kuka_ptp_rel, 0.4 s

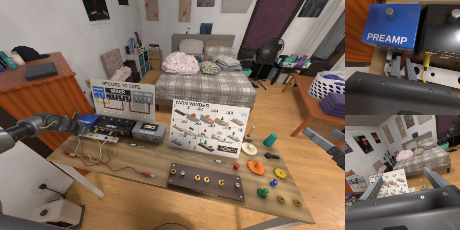R joints -33 58 51 144 -32 -19 -84, 448 -418 1149, 96 26 -7, 24 -95 -18, 110. L joints 60 69 -79 69 -36 -13 -105, 588 673 826, 53 20 -82, -7 -96 -27, 13. Torso joints 734. Base. Camera 137 12 1439, 74 11 -66, 15 -99 0

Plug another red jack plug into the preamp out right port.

R: PTP_REL {A1 -0.06, A2 -0.03, A3 0.12, A4 0.07, A5 -0.04, A6 0.01, A7 0.05}
L: PTP_REL {A1 0.74, A2 -1.61, A3 0.06, A4 -2.43, A5 -0.48, A6 0.47, A7 -0.74}
L: GRIP(0.0)
